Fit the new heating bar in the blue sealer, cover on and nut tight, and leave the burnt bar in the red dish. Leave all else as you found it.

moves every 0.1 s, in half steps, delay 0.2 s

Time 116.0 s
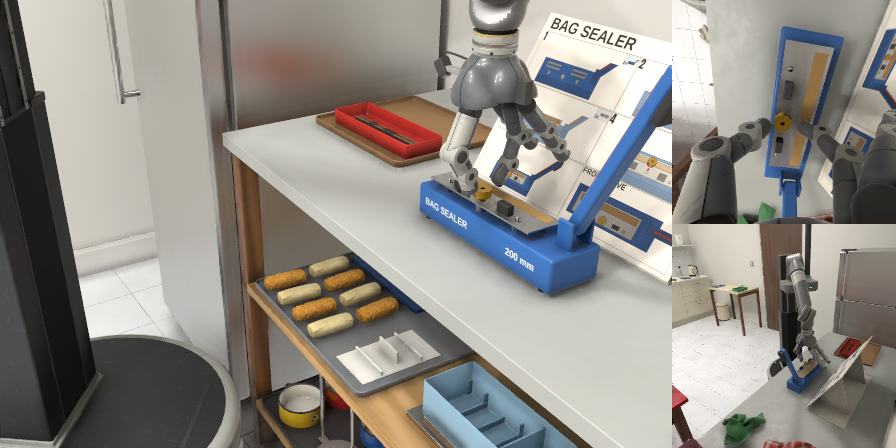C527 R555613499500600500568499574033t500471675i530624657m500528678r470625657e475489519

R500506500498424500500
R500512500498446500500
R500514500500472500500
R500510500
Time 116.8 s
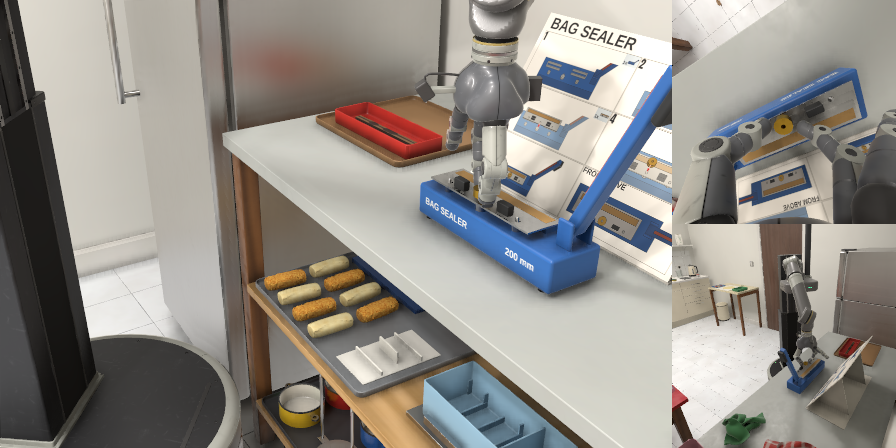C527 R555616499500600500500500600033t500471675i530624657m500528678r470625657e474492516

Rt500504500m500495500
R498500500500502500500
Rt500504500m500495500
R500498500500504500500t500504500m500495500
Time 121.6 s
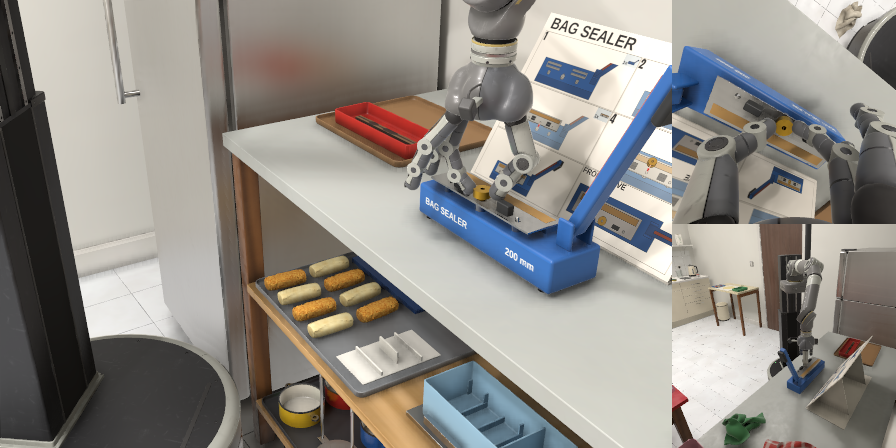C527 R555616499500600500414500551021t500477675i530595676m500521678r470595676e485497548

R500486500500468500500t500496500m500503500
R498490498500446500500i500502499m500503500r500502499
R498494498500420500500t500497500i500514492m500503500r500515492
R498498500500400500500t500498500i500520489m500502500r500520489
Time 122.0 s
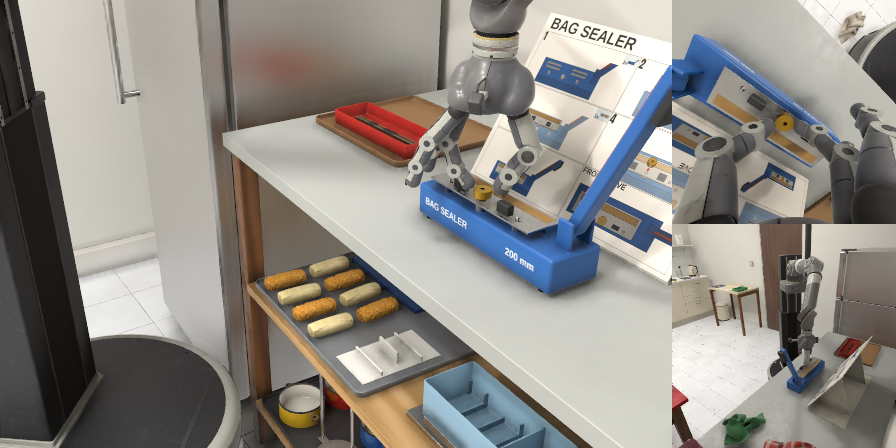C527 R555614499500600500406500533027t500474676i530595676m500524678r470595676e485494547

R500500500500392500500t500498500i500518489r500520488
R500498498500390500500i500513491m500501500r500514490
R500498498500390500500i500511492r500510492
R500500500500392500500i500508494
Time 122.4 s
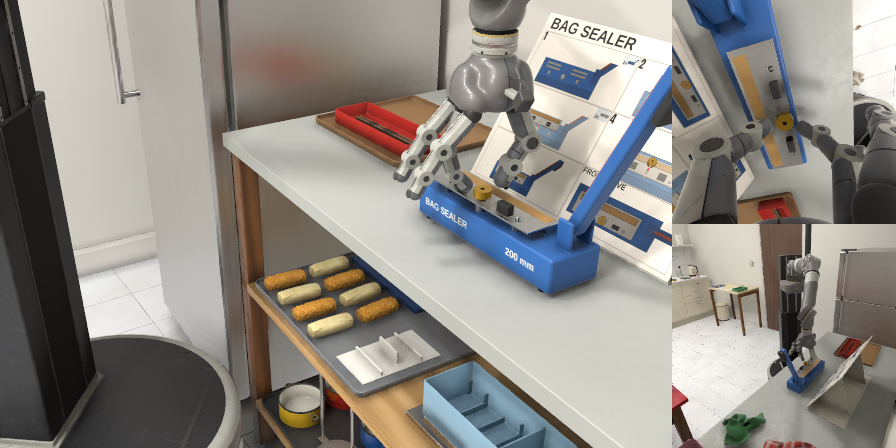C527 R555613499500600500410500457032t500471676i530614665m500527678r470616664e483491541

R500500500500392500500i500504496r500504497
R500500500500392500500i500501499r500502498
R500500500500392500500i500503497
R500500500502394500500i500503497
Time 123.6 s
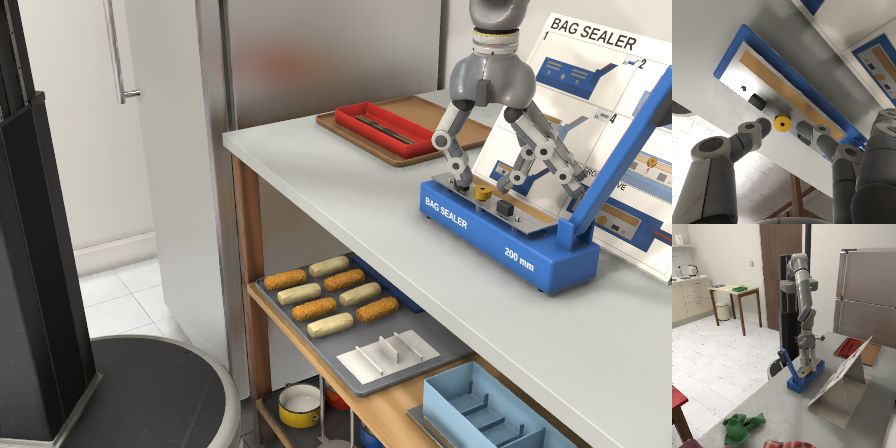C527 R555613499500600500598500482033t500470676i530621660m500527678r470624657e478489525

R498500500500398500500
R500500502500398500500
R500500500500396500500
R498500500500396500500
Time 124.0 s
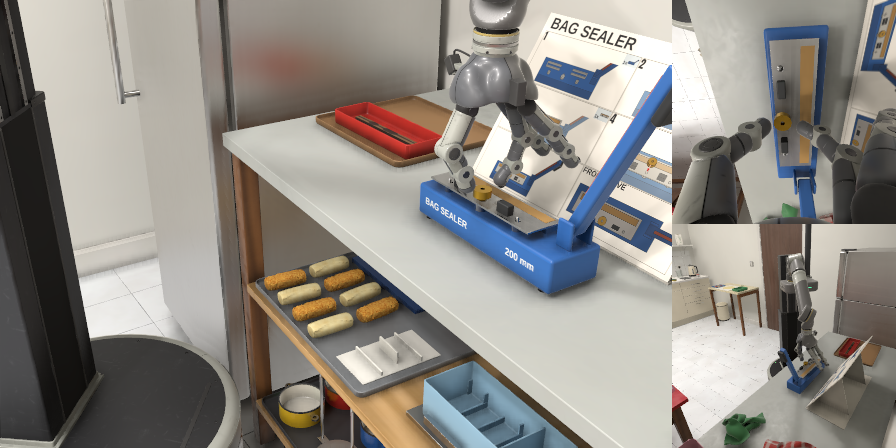C527 R555613499500600500581500558033t500470676i530621660m500527678r470624657e476489520

R500502500500408500500
R500506500500424500500
R500512500500448500500
R500514500500474500500
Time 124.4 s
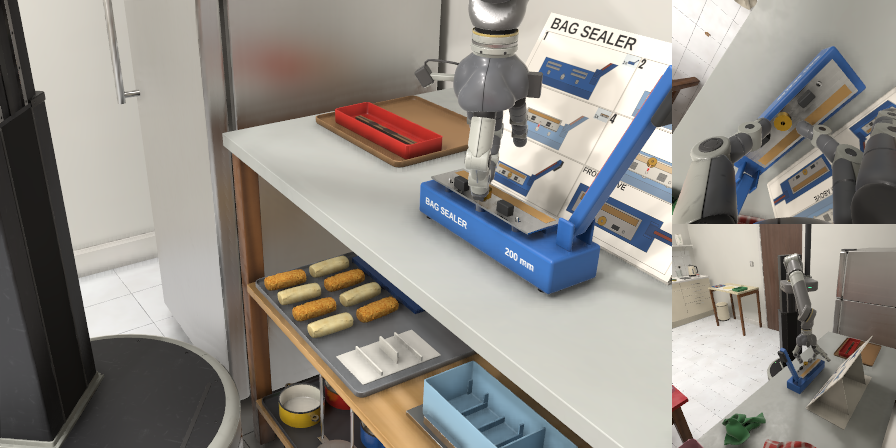C527 R555613499500600500520500598033t500470676i530621660m500527678r470624657e474491516

R500510500500490500500
hold
hold
hold
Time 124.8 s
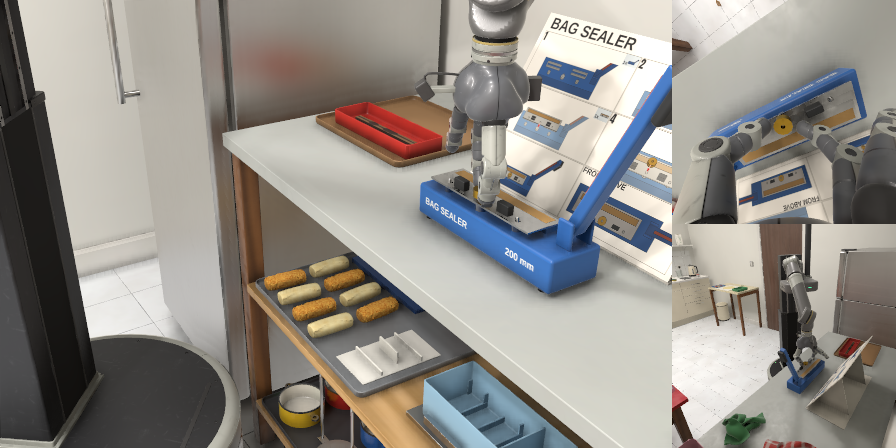C527 R555616499500600500500500600033t500470676i530621660m500527678r470624657e474493516

Rt500504500i500503497m500495500
R500500500500502500500
Rt500504500m500495500
R500500502500504500500t500504500m500495500
R500500502500508500500t500504500m500495500
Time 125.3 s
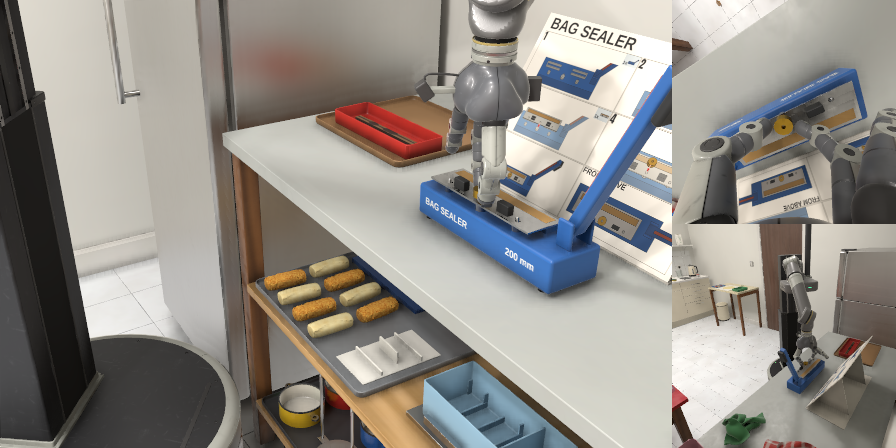C527 R555616499500600500501500600027t500473676i530621661m500523678r470624657e474493516

R500500500500516500500t500500501m500499500
R500500500500538500500t500503499i500503497m500494498r500498502e500500500
R500500500500562500500t500507497i500499500m500489495r500493506
R500500500500584500500t500510496i500495504m500486494r500493506
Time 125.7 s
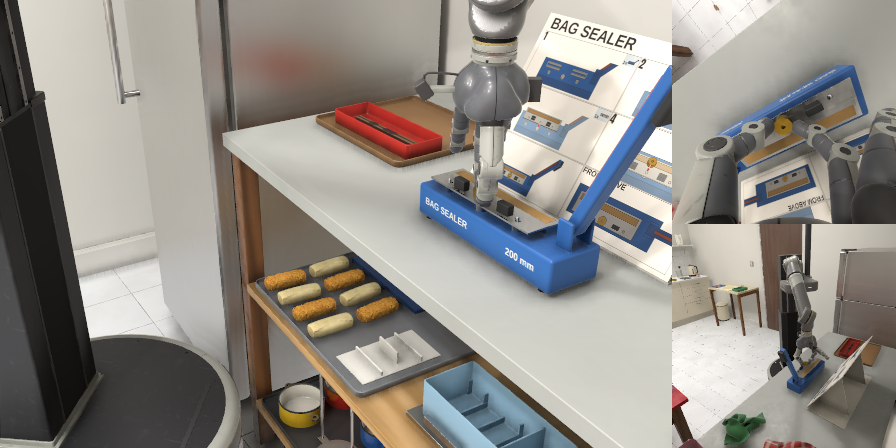C527 R555616499500600500512500599024t500474676i530620661m500521679r470624657e474492516

R500500500500598500500i500494505r500492506
R500498500500602500500i500495504m500486495r500492506
R500498500500602500500t500509497i500496502r500492506
R500498500500604500500i500497502r500492505
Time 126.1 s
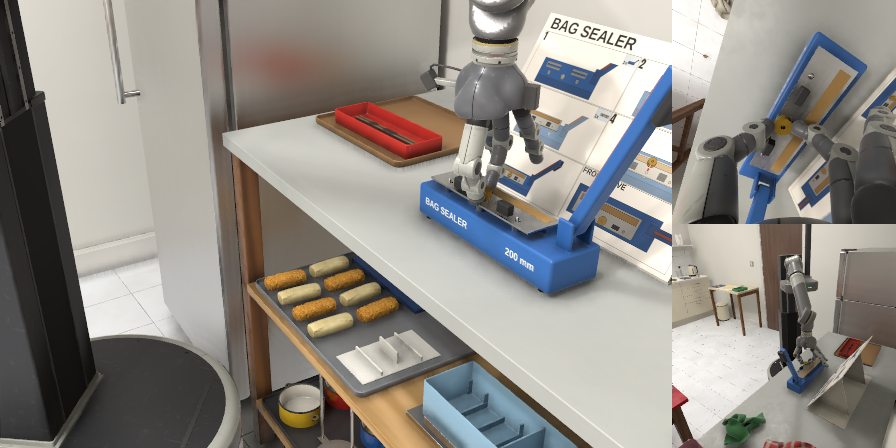C527 R555616499500600500572500570021t500476675i530612667m500520677r470616664e476491520

R500498502500604500500i500498501r500492505
R500498502500602500500r500492505
R500498502500602500500r500492505
R500498502500604500500r500492504
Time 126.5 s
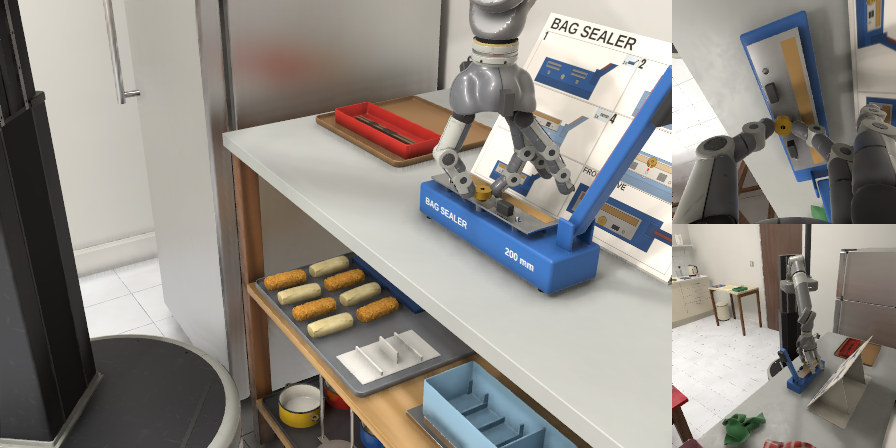C527 R555616499500600500600500497021t500476675i530605672m500520677r470606670e478491524

R502498502500606500500
R502498502500608498500
R502498502500608498500r500497501
R502498502500608500500
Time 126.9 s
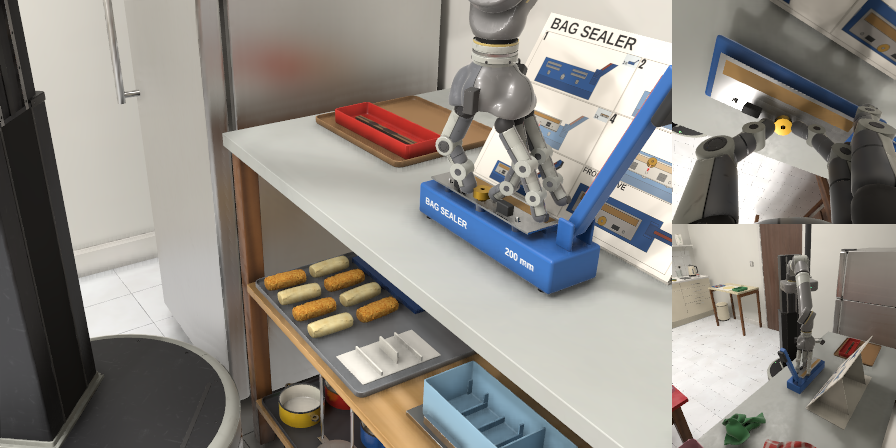C527 R555616498500600500566500424021t500476675i530603673m500520677r470597675e480491530

R502498502500608500500
R502498502500608500500
R502498502500606500500
R502500502500608500500e505504522
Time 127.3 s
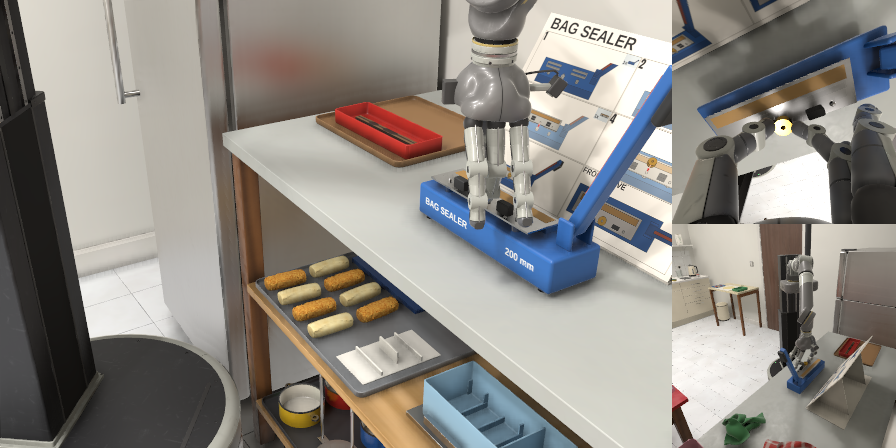C527 R555616498500600500487500401021t500476675i530603673m500520677r470595676e482491536

R502498502500608500500
R502498502500608500500
R502498502498608500500
R502498502498608500500
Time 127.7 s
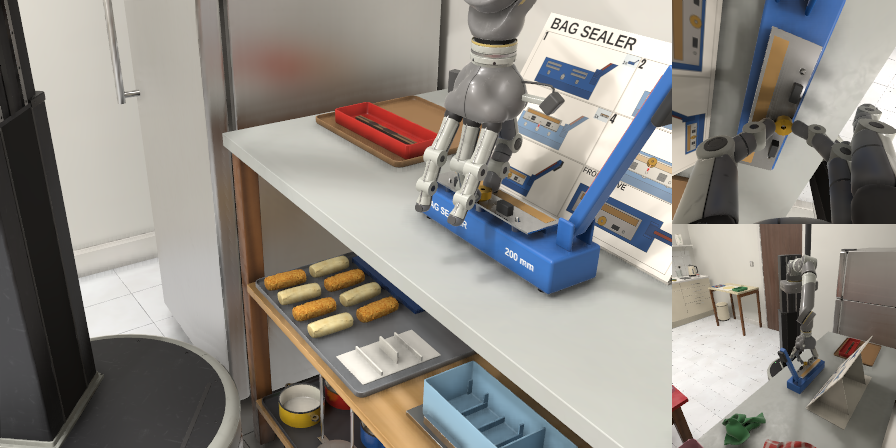C527 R554616499500600501417500444021t500476675i530603673m500520678r470595676e484493541

R502500502500608500500
R502498502500608498500
R502498502500582500500
R502498500500538500500
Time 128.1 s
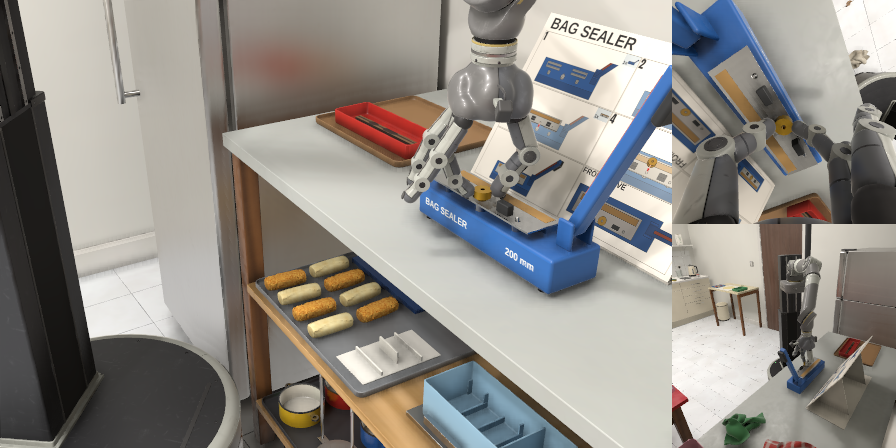C527 R554616499500600500403500525021t500476675i530603673m500520678r470595676e485496547

hold
hold
Rt500506498i500504498m500489496
R502498502500496500500t500502499i500501499m500496499
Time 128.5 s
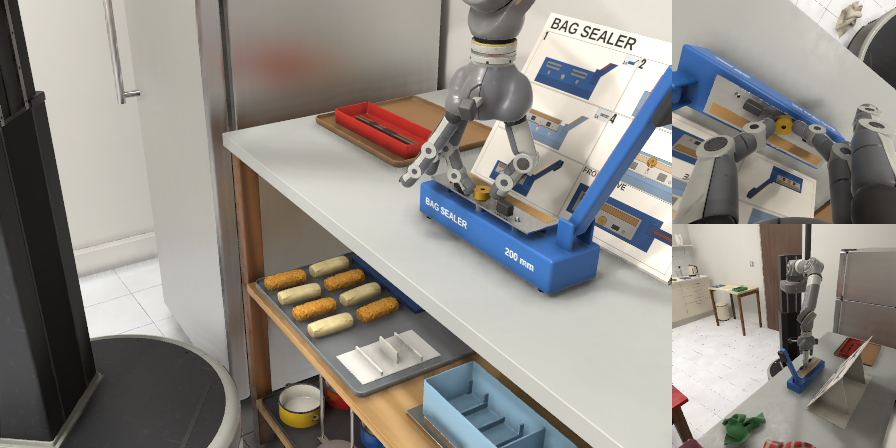C527 R555616499500600500414500551020t500477675i530603674m500520678r470595676e486497548

R502492502500494500500t500499500i500499500m500501500
R502488500500488500500t500498500i500499501m500502500
R500486500500466500500t500496500i500496502m500503499
R498490498500442500500t500496500m500503499
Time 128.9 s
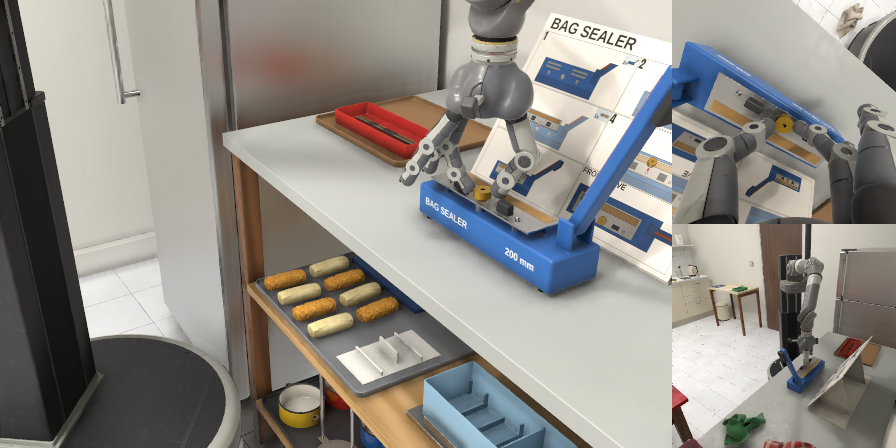C527 R555615499500600500412500547024t500476675i530603673m500523678r470595676e485495548

R498494498500418500500i500508495m500504500r500511494
R498498498500400500500t500498500i500516490r500517491
R498500500500394500500t500498501i500515490r500517490
R500500500500392500500i500510493r500515490
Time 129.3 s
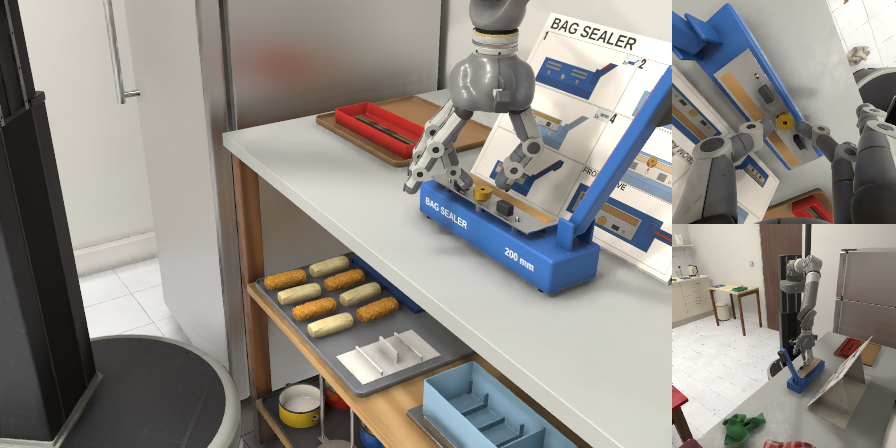C527 R555613499500600500401500488031t500472675i530609670m500526678r470604671e484492544

R500498500500390500500i500508494r500513490
R500500498500392500500i500507494r500510492
R500500500500392500500r500506495
R500500500500392500500i500504496r500503497
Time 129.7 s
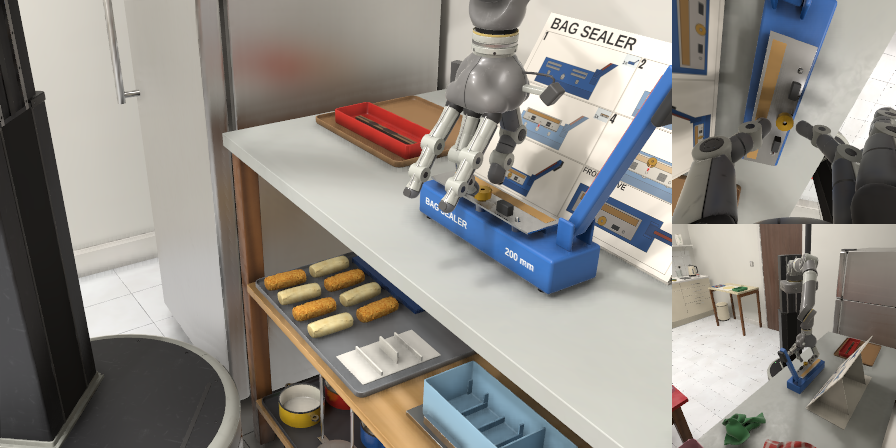C527 R555613499500600500444500417033t500470676i530620661m500527678r470621660e483490539

R500498500500392500500
R500500500500392500500i500502498r500501499
R500500500500392500500
R500500500500392500500
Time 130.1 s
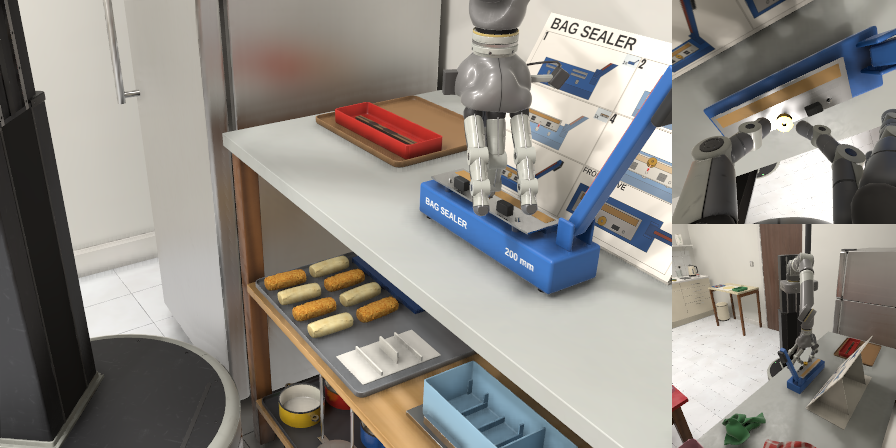C527 R555613499500600500525500403033t500470676i530624657m500527678r470624657e481488533

R500500500500394500500e490502465
R500500500500398502500
R500500500500398502500
R500500502500396500500
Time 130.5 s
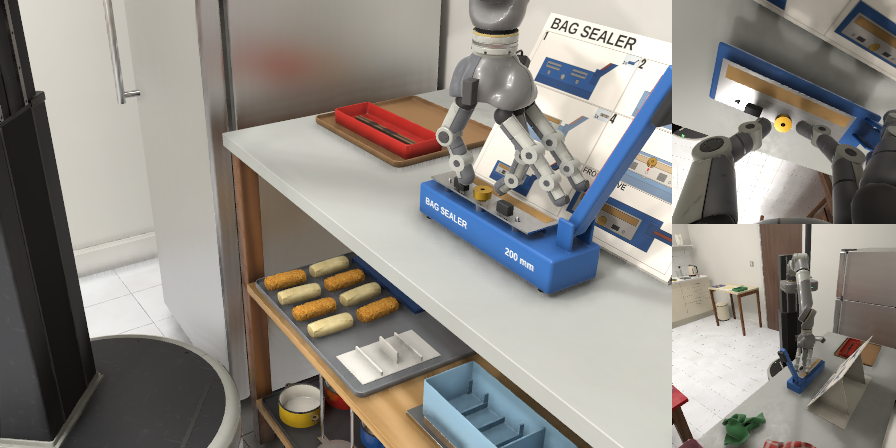C527 R555613499500600500588500453033t500470676i530625657m500527678r470625657e478488526

R500500500500398500500
R498500498500398500500
R498500500500396500500
R500500500500398500500
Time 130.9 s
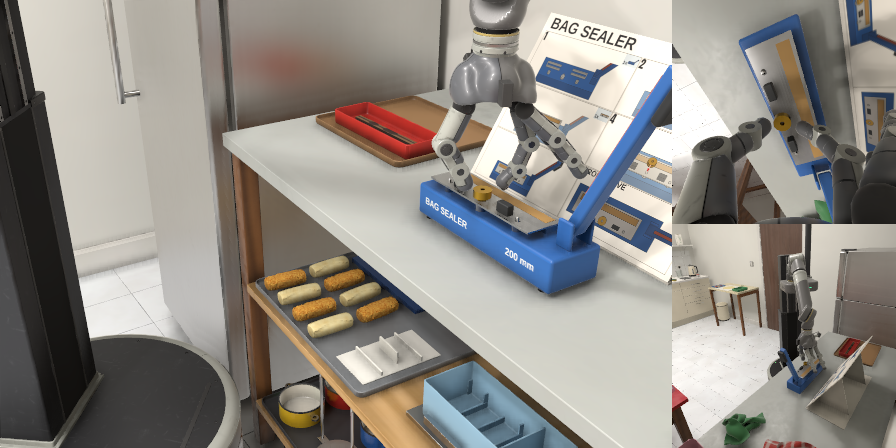C527 R555613499500600500595500532033t500470676i530625657m500527678r470624657e476489521

R500500502500398500500
R498500500500398502500
R500502500500406502500
R500506500500424500500
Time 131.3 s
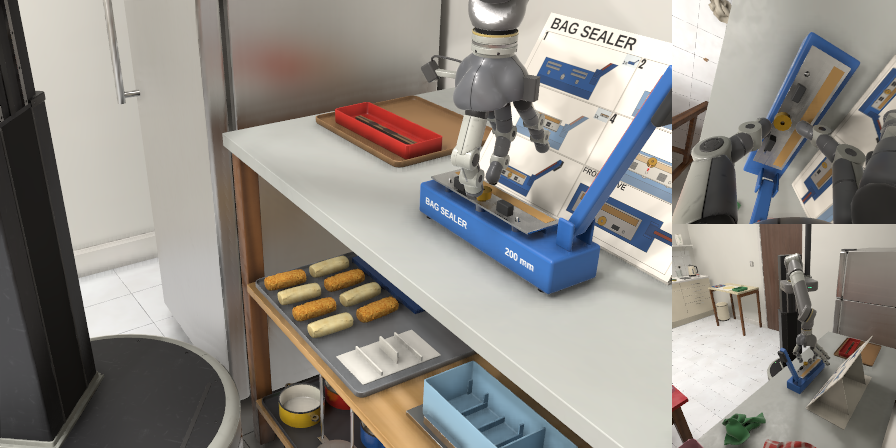C527 R555613499500600500542500591033t500470676i530625657m500527678r470624657e474490517

R500510500500448500500
R500512500500474500500
R500510500500490500500
R500504500
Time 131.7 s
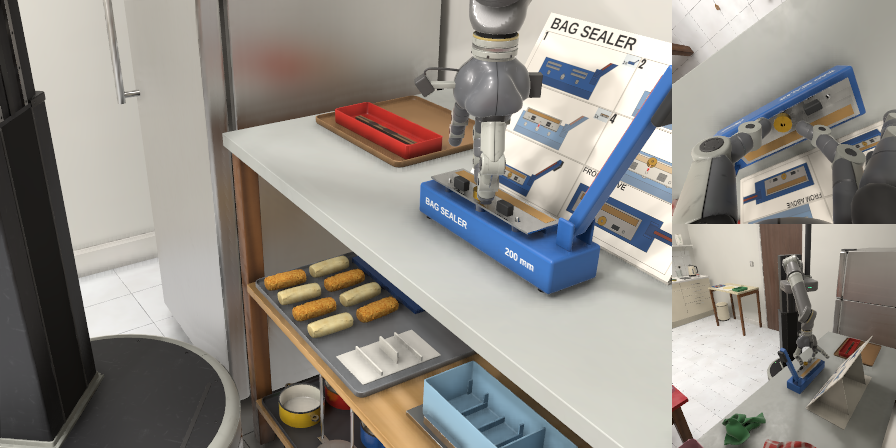C527 R555615499500600500501500600033t500470676i530625657m500527678r470624657e474492515

hold
hold
Rt500506500m500496501
R500500500500502500500
Rt500506500m500495500
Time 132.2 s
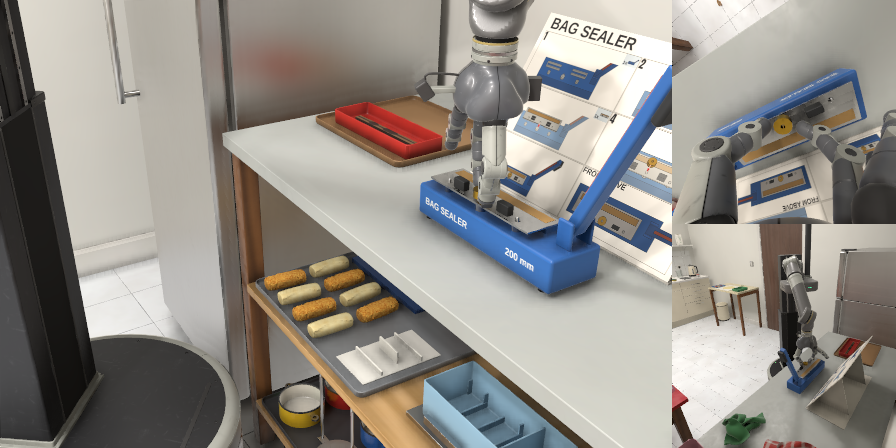C527 R555616499500600500500500600031t500471676i530625657m500526678r470624657e474493515

R500500500500504500500t500501500m500494500
R500500502500508500500m500494499
R500500502500516500500t500504499m500496499r500500501
R500500500500538500500t500509498i500496504m500492497r500498503
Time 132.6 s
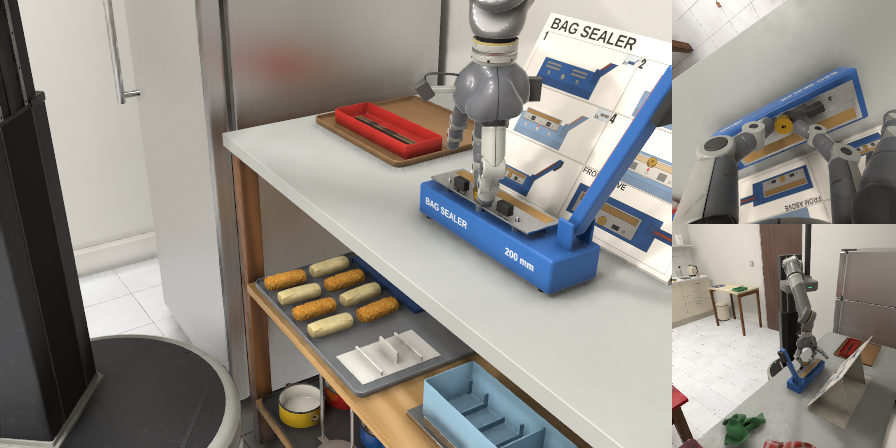C527 R555616499500600500504500600024t500474677i530625657m500521679r470624657e474493516

R500500500500562500500t500512496i500493506m500488495r500493506
R500500502500584500500t500512496i500493506m500487495r500493506
R500500502500598500500t500512496i500492506m500486495r500490508
R500498502500602500500i500492506r500494505
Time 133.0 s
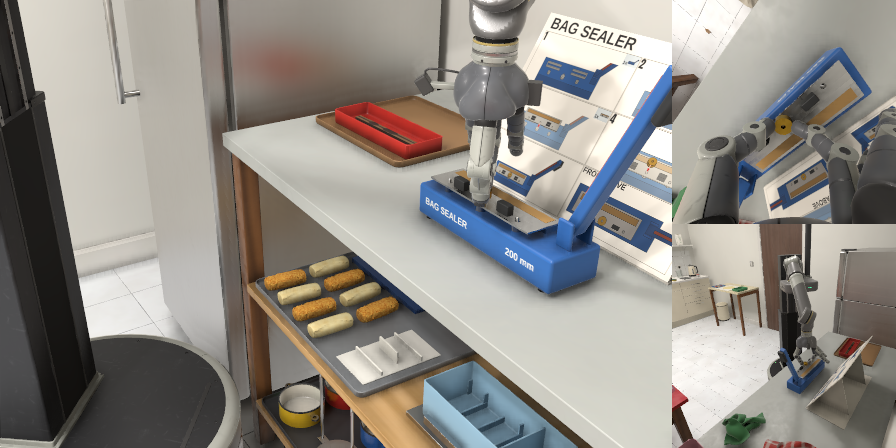C527 R555616499500600500548500588020t500476676i530619662m500520678r470616664e475492518

R500498502500604500500i500492506r500495503
R502500502500604498500i500492505r500497502
R502500502500602498500i500492505r500497502e505496512
R502498502500602500500i500492505r500495503
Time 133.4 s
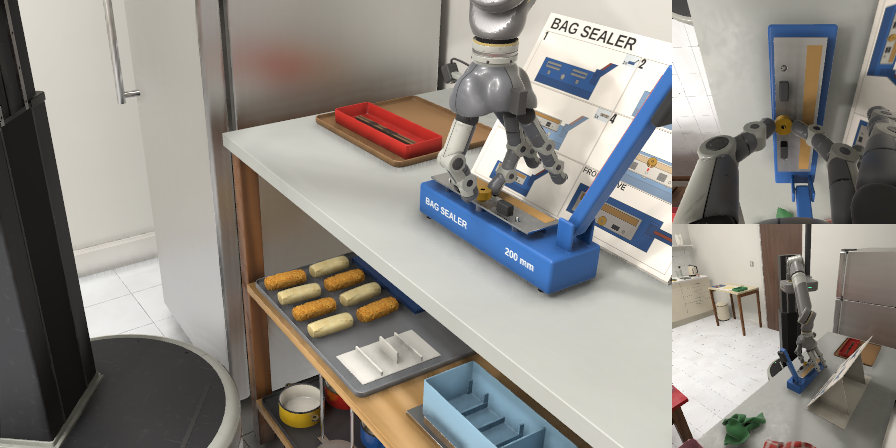C527 R555616499500600500596500527020t500476676i530610669m500520678r470609669e477491522

R502498502500604500500i500492504r500496502
R502500502500604500500
R502498502500602500500i500496502r500497502
R502498502500602498500i500495502r500495502
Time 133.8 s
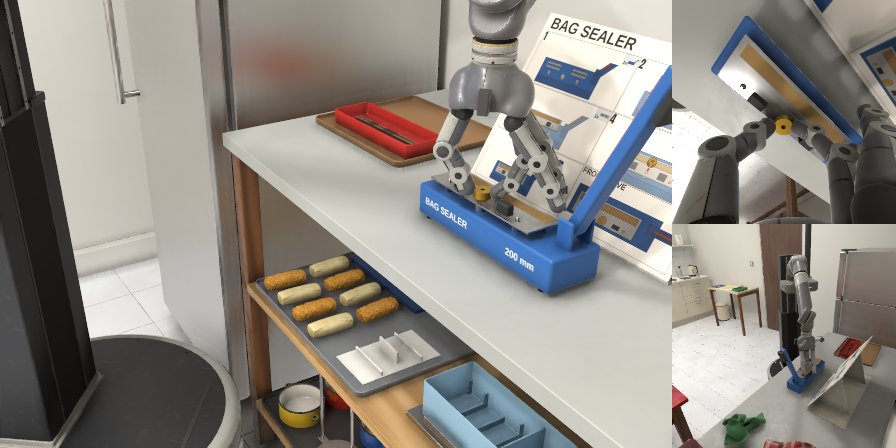C527 R555616499500600500586500448020t500477676i530600674m500520678r470604672e479491526

R502500502500606498500
R502498502500608500500
R502500502500608500500r500496502
R502500502500608500500
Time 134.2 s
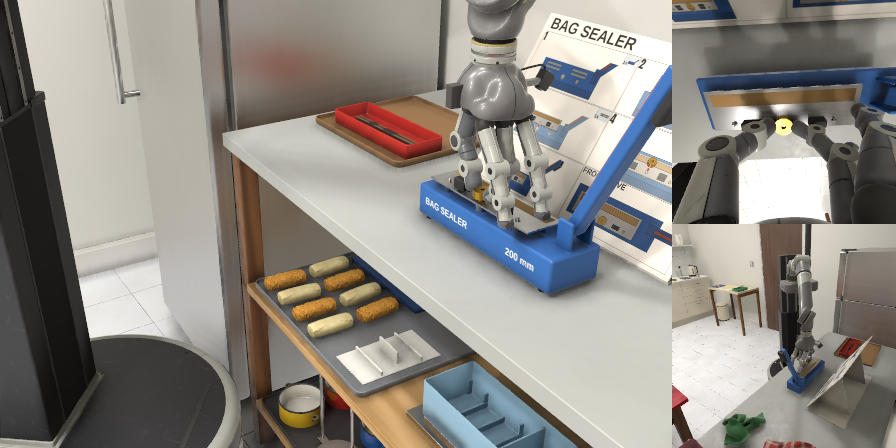C527 R555616499500600500521500402020t500477676i530595676m500520678r470599674e481491532

R502500502500608500500
R502500502500608500500
R502500502500608498500
R500500500498608500500
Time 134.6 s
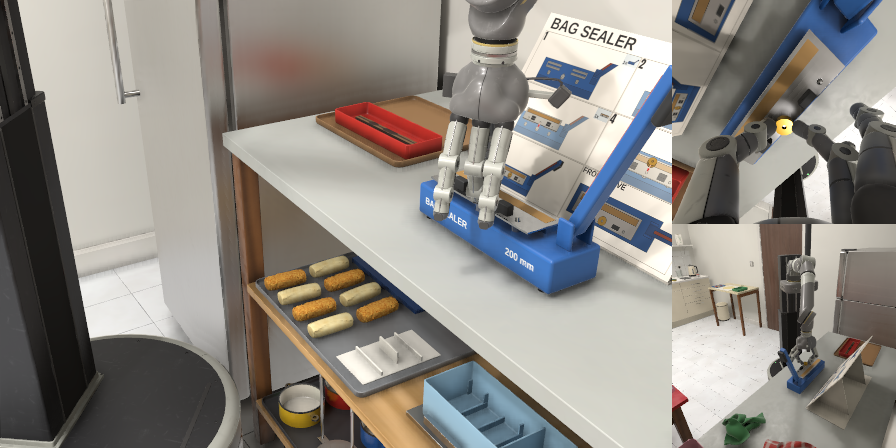C527 R555616499500600500440500420020t500478676i530595676m500521678r470596676e483492538

R500498500500608500500
R502500502500608500500m500484494r500499500
R500500502500608500500
R500500502500606500500
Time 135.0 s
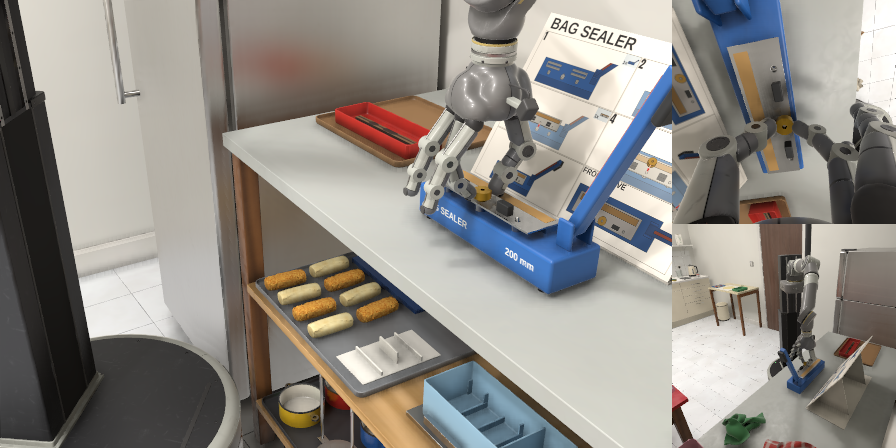C527 R555616499500600500400500492020t500478676i530595676m500521678r470595676e485494544

R500500502500586500500
R500498502500542500500
R500498502500510500500
hold
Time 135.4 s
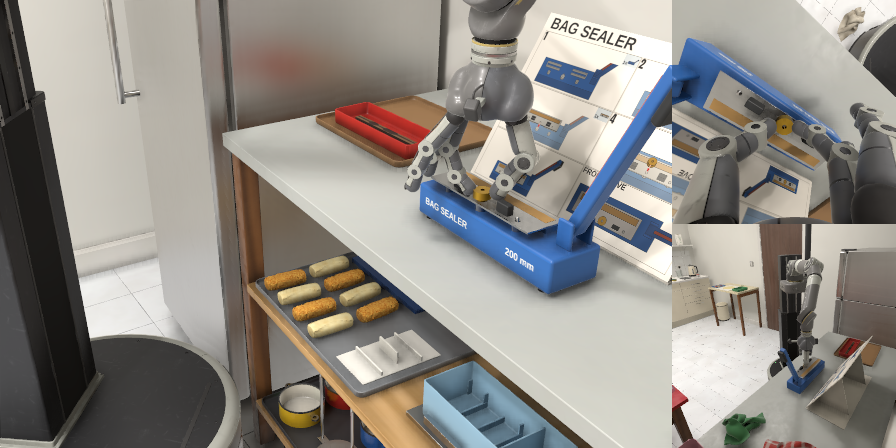C527 R555616499500600500413500550020t500478676i530595676m500521678r470595676e486497548

hold
Rt500505498m500491497
R500498502500498500500t500501500m500499500
R500494502500494500500t500499500m500501500
R500488502500488500500t500498500m500503500
R500486500500468500500t500497500m500504500
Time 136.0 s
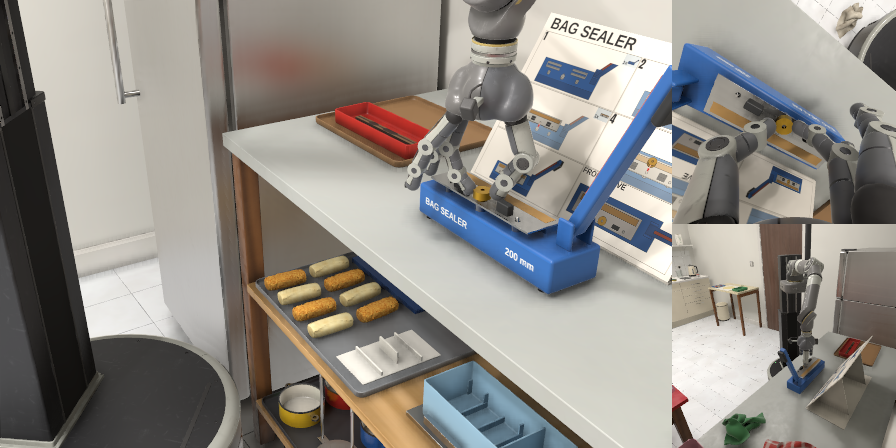C527 R555616499500600500413500549022t500476676i530595676m500522679r470595676e486496548

R498488498500444500500t500494500i500507497m500505500r500507497
R498494498500418500500i500518490r500518490
R500498498500400500500i500520488r500520489
R500500498500392500500i500518488r500518488e490484467
